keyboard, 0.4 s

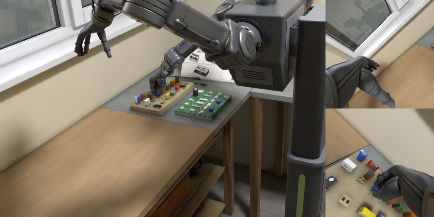R -88 745 1668, 0 100 0, -85 0 52, 10, tips 13 26 105, 20 49 106, 5 49 106, -8 34 56, -18 33 50. L -240 380 1190, 0 100 0, 86 0 -51, 81, tips 13 10 103, 18 -89 104, 3 -90 105, -11 -90 102, -24 -88 86. Base. Camera 796, -4 44 90, 100 9 0

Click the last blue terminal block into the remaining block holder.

R> r8 x10 thumb 0 5 -2 index -1 -5 -2 middle 0 -4 -1 ring 0 0 -2 little 1 0 -2
